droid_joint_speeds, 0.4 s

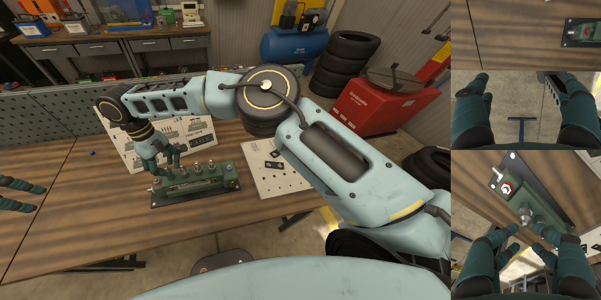R joints 105 -18 -110 56 122 -92 114, 414 107 188, -18 -17 -97, 70 -71 0, 20, tips 18 -18 131, 19 18 131, -19 18 131, -19 -18 131. L joints 119 97 -90 124 -75 116 -59, 315 398 305, 0 0 -100, 0 -100 0, 112, tips 19 66 131, 19 -66 131, -19 -66 131, -19 66 131. Torso joints 783. Base. Head -13 52. Camera 127 -13 596, 60 -14 -78, -22 -98 0

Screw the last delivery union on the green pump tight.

[0.08, 0.07, 0.06, 0.36, -0.47, 0.14, -1.81, 0.82, 0.000, 0.000, 0.000, 0.000, 0.000, 0.000, 0.000, 0.000, 0.000, 0.000, 0.000, 0.000, 0.00, 0.00, 0.00, 0.00, 0.00, 0.00, 0.00, 0.00, 0.000, 0.000, 0.000, 0.000, 0.000, 0.000, 0.000, 0.000, 0.000, 0.000, 0.000, 0.000, 0.001, 0.000, 0.000, 0.000, 0.00, 0.00]
